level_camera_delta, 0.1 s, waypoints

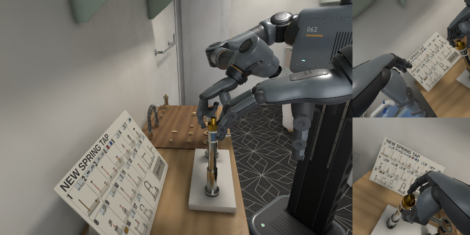R 91 281 549, -4 97 -23, -98 0 18, 26, tips 16 17 123, 26 75 125, 6 44 74, -13 40 66. L 127 184 297, -24 97 10, 89 26 -38, 96, tips 17 13 122, 29 -106 123, 6 -107 125, -18 -107 121. Base. Camera 570, -3 42 91, 100 6 0

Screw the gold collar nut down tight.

R497499500500439499501t500500500i500501500m500500500r500500500 L499500501500500500500 B500500500
